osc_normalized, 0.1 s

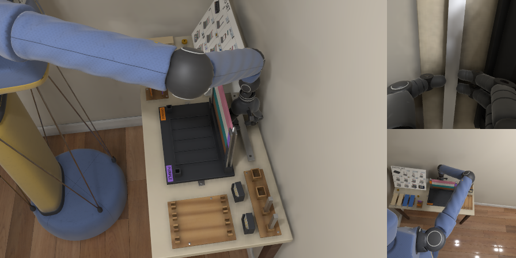R 849 -270 876, 1 0 -100, -100 8 -1, 21, tips 0 -22 158, 15 21 160, -15 20 160. Base. Camera 455 -1074 2066, 13 57 -81, 97 -22 0

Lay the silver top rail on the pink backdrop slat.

[-0.001, 0.000, 0.097, -0.006, 0.001, 0.000, 0.93, 0.000, 0.000, 0.000, 0.000, 0.000, 0.000, 0.000, 0.000, 0.000, 0.000, 0.000, 0.000]
